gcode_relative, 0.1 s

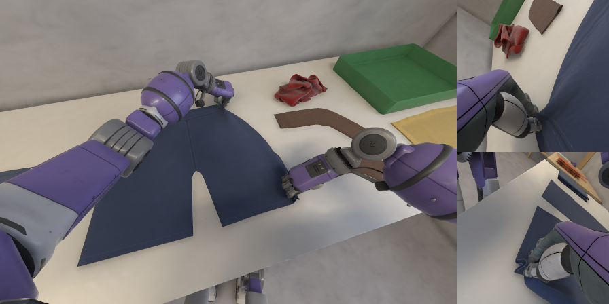R 330 -177 21, 0 2 -100, -31 95 2, 0, tips 18 47 124, 22 63 126, 2 52 125, -13 51 122. L 686 76 20, 32 12 -94, -38 93 -1, 0, tips 15 -38 125, 21 -51 126, 3 -47 126, -12 -47 122. Base. Head 5 58. Camera 158 6 490, 53 5 -85, 9 -100 0

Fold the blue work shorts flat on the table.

T1 G91 G1 X-1.4 Y3.6 Z10.7
T2 G91 G1 X-0.4 Y1.6 Z5.7
